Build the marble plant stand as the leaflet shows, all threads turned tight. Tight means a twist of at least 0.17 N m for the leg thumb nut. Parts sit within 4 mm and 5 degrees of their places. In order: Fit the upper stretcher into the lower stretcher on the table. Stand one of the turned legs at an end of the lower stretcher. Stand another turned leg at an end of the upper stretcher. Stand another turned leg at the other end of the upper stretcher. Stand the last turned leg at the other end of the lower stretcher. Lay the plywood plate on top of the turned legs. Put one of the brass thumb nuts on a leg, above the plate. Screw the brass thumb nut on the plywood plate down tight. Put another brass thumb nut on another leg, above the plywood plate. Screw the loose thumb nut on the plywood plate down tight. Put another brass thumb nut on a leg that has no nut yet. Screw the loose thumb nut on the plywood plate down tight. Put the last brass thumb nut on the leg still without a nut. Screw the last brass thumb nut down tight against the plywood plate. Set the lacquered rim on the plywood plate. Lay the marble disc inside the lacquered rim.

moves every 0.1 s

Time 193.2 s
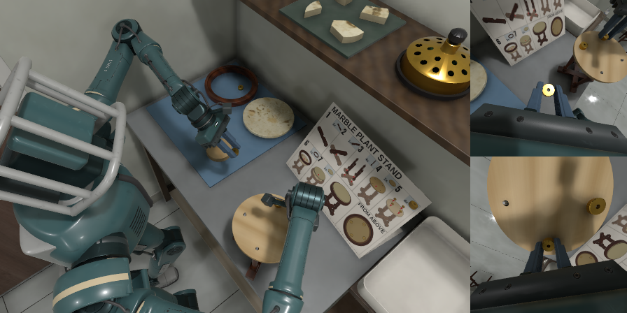C556 R543713331500600500531500595023e515664261 L503705391560577476463500407022e424656463

R500500500499561500500
R500500500499561500500
R500500500499562499500
R500500500499561499500e499494500
R500500500500560499500
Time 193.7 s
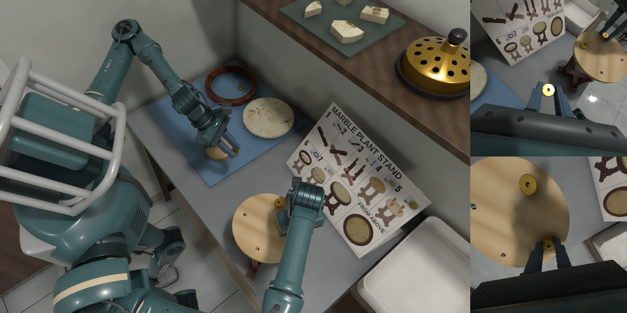C556 R543713331500600500599500516023e515663262 L503705391560577476463500407022e424656463

R500500500500556499500
R500500500500538499500
hold
hold
hold
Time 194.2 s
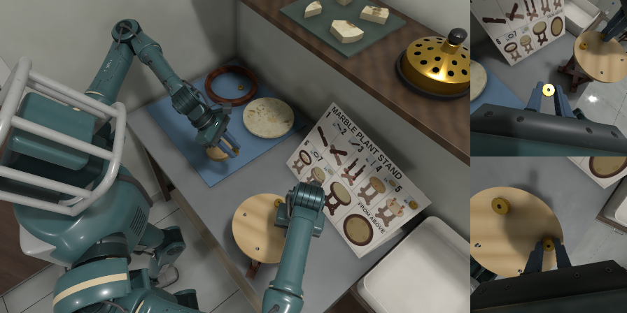C556 R543713331500600501596500473023e515662261 L503705391560577476463500407022e424656463

R500500500499512499500
R500500500499524499500
R500500500499529499500
R500500500500529499500
R501500500500529499500
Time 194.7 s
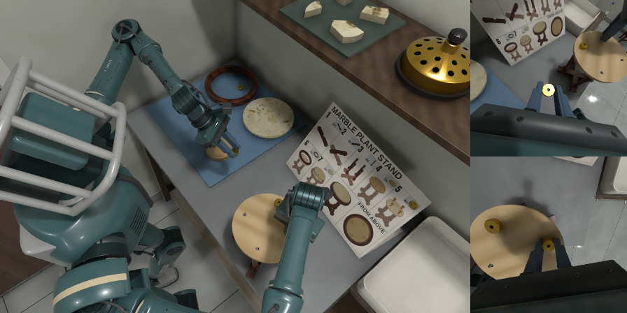C556 R543713331500600500576500435023e515662261 L503705391560577476463500407022e424656463

R501500500500529500500e499495500
R500500500499529500500
R500500500499530499500
R500500500499530499500
R500500499500529499500
